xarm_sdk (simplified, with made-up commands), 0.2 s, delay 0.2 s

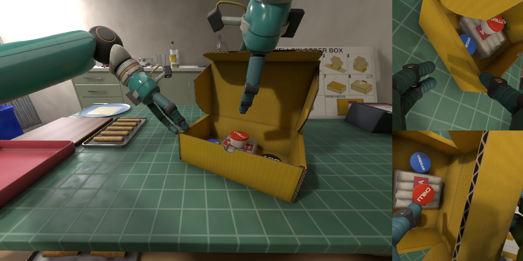R 517 -102 167, 50 -3 -86, 85 -19 50, 103, tips 0 -55 146, 12 73 145, -12 56 147. L 533 41 71, -13 -66 -74, -85 -32 43, 56, tips 0 37 145, 12 -36 146, -12 -35 147. Base. Head 0 26. Camera 194 0 221, 90 0 -43, 0 -100 0
right.set_servo_cartesian([517.1, -101.9, 167.3, 149.9, -4.1, 79.7])
right.set_gripper_position(692)
right.move_thumb(0.0, -55.1, 145.7)
right.move_index(11.5, 73.4, 144.9)
right.move_middle(-11.5, 55.9, 146.6)
left.set_servo_cartesian([532.7, 41.0, 71.1, 150.2, -31.3, -52.9])
left.set_gripper_position(376)
left.move_thumb(0.0, 37.1, 145.4)
left.move_index(11.5, -36.1, 146.4)
left.move_middle(-11.5, -35.4, 146.5)
base.move(0.0, 0.0, 0.0)
head.move(0.0, 25.7)

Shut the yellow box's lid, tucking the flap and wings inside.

right.set_servo_cartesian([518.7, -104.9, 174.1, 154.8, -6.9, 77.8])
right.set_gripper_position(642)
right.move_thumb(0.0, -55.2, 145.4)
right.move_index(11.5, 57.2, 147.0)
right.move_middle(-11.5, 56.2, 146.5)
left.set_servo_cartesian([534.0, 41.8, 75.4, 151.0, -31.2, -53.5])
left.set_gripper_position(517)
left.move_thumb(0.0, 48.5, 146.1)
left.move_index(11.5, -46.1, 146.4)
left.move_middle(-11.5, -46.2, 146.5)
head.move(0.1, 25.7)
